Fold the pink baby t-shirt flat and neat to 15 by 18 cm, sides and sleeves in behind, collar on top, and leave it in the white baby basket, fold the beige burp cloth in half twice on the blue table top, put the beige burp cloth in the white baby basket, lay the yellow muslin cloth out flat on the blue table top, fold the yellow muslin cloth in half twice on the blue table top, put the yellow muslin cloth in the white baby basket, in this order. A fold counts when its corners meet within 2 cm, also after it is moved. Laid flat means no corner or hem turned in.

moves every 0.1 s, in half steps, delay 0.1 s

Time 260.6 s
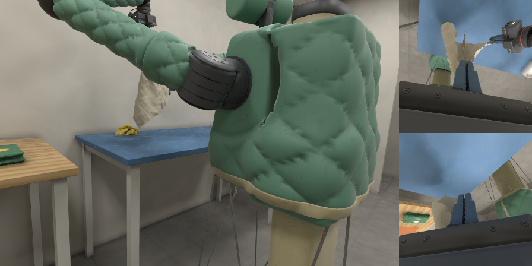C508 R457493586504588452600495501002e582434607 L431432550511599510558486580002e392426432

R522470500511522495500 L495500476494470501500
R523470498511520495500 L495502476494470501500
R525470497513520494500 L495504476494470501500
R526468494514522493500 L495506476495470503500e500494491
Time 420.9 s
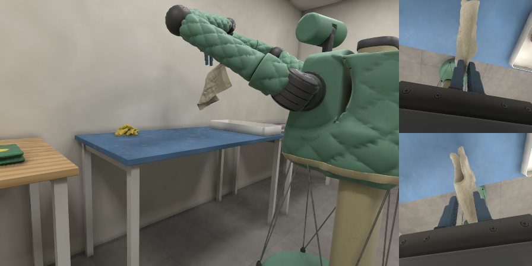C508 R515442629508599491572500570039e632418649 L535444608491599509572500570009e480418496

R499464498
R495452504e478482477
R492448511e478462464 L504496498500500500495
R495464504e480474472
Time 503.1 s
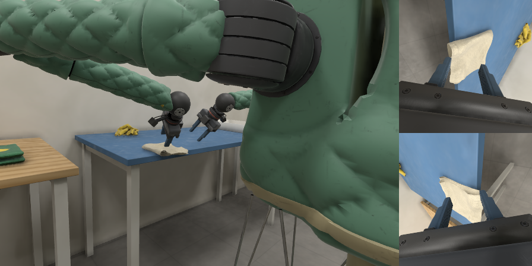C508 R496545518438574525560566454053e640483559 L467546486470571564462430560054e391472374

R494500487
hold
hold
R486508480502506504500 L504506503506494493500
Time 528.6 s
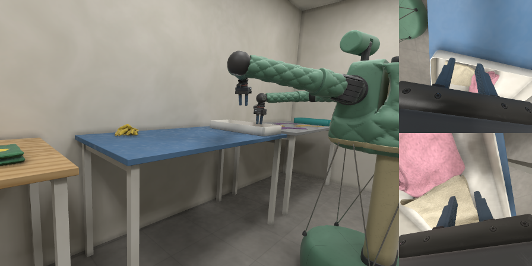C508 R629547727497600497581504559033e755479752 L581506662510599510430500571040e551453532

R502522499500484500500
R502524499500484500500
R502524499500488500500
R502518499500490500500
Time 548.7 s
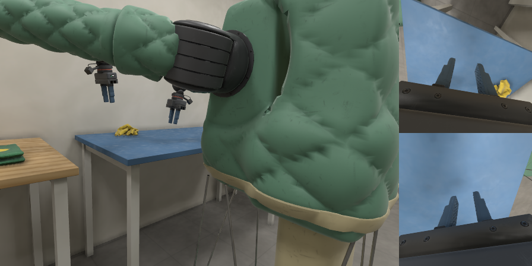C508 R466534557485598485575501434030e598477592 L398508516507599515417497556037e370453383

L498510598510466502500
L496510595510466502500
L495512597512466501500
L496514595512468501500
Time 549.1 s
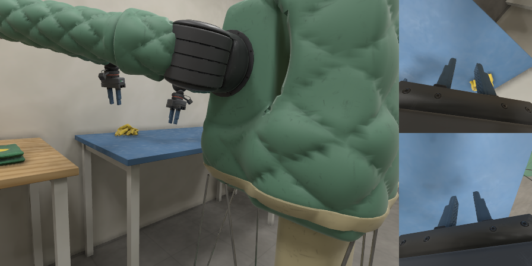C508 R466534557485598485575502434030e598477592 L397511538501598522406494532037e373452401

L496516588511470499500
L498518583511470499500e522514578
L497526581512470501500e524516577
L498534583512470501500e525526581
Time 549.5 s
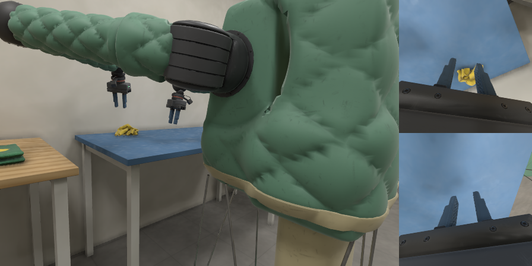C508 R466534557485598485575502434030e598477592 L396518560495595530400493506037e377454417

L497540581513470498500e526532578
L497544581513470498500
L496548580513472500500
L498552579515474499500
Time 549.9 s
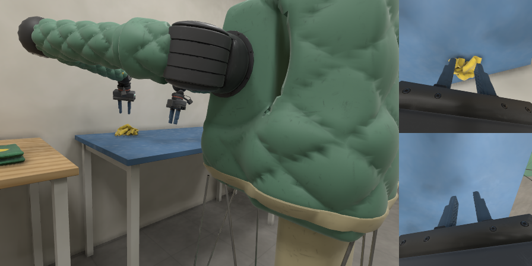C508 R466534557485598485575502434030e598477592 L395527577490593535401494487037e383459432

L498552574514474498500
L497550568513474498500
L497542559511478499500
L498536547511484499500
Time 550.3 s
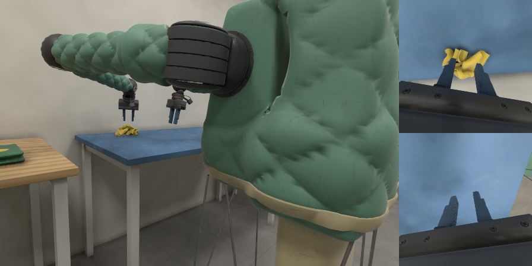C508 R466534557485598485575502434030e598477592 L395539594484590541406498467037e389467445

L498524534508488498500
L498514519506492499500
L501504506
hold
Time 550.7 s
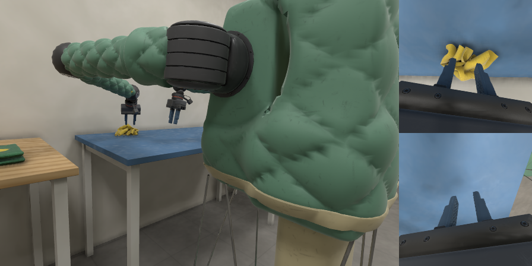C508 R466534557485598485575502434030e597477592 L395543598482588543407500462037e391470449

hold
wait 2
L498496496
L496496495
hold
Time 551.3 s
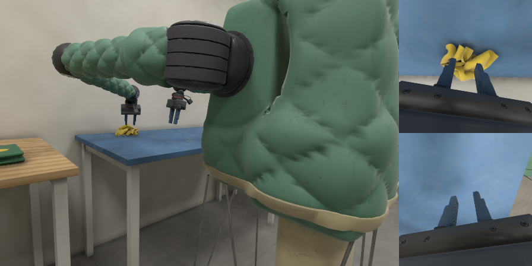C508 R466534557485598485575502434030e598477592 L394543598482588544407500462037e391470449

L500496496
hold
hold
L501502497500500500495
L500510500500500500488
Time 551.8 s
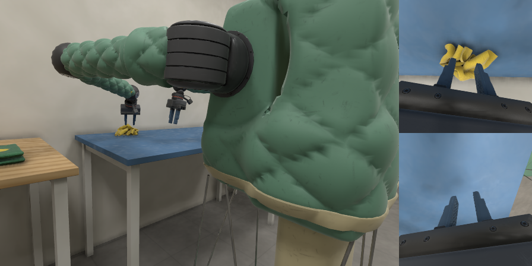C508 R466534557485598485575502434030e598477592 L394543598482588544407500462027e391471449

L501518502
L501524502500500500496
L501526502
L499524503
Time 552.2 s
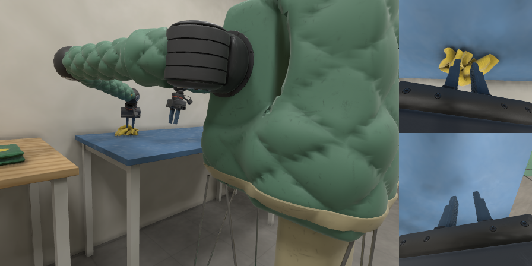C508 R466534557485598485575502434030e598477592 L394549599482588543407500462021e392474450

L497520504
L498518505
L499516507
L496516506
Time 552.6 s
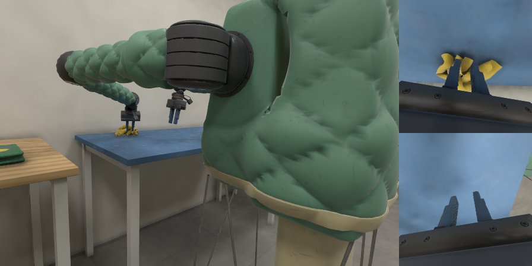C508 R466534557485598485575502434030e597477592 L394554601482588543407500462021e394477453

L495512504
L497506504
hold
hold
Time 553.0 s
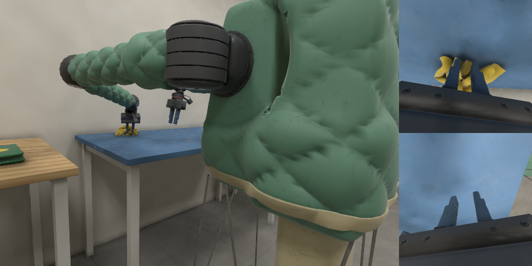C508 R466534557485598485575502434030e597477592 L393556602482588543407500462021e395479454

hold
L501496497500500500492
L504496498500500500488
hold
L504494498500500500495
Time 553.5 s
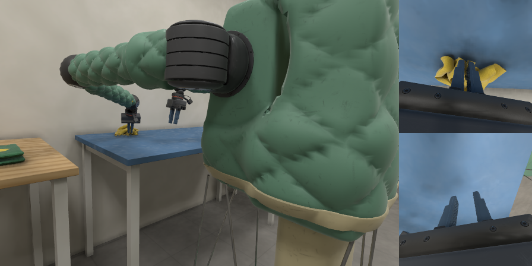C508 R466534557485598485575502434030e597477592 L393556602482588543407500462002e395479454

L504494498
L504496498
L504496498
hold
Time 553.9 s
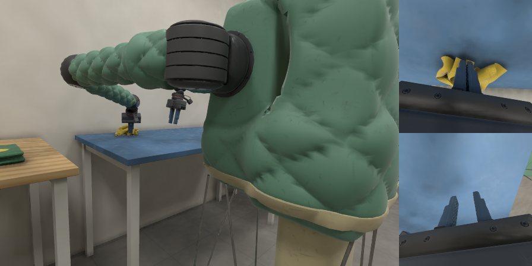C508 R466534557485598485575502434030e597477592 L394556603482588543407500462002e395479454

L501494497
hold
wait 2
L500482491497500499500
L501464484495502498500
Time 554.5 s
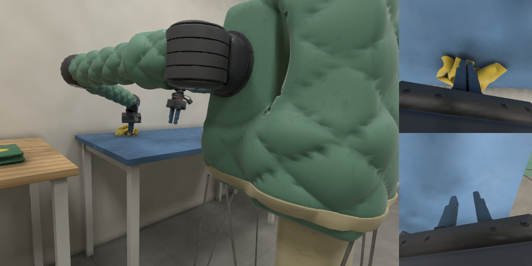C508 R466534557485598485575502434030e597477592 L394555602482589543407500462002e395478454

L503446479493504499500e504480505
L503438474490504498500e506472508
L502434472488506499500e505478506
L503438470487508502500e504484505
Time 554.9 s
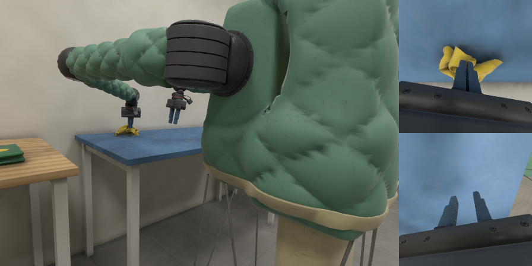C508 R466534557485598485575502434030e598477592 L394542597485592537406498466002e393470452

L507438468487510502500e504476500
L508436465487512504500
L506432462485516505500
L507432459485518505500
